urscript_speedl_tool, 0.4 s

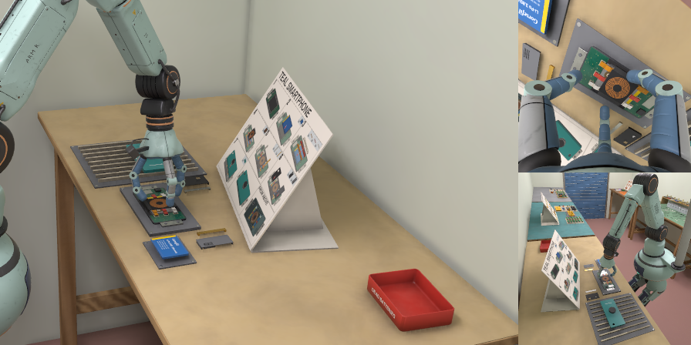R -151 859 1703, 9 98 -18, -40 20 89, 74, tips 0 -45 147, 39 22 147, -39 23 146. Base. Camera 907, 3 42 91, 100 -7 0

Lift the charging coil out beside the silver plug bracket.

speedl(in_tool([0.000, 0.002, 0.029, 0.00, 0.00, 0.00]), a=5)
rq_move(146)
set_thumb([0.000, 0.021, 0.001])
set_index([-0.018, -0.011, 0.000])
set_middle([0.019, -0.011, 0.000])
set_base([0.000, 0.000, 0.000])
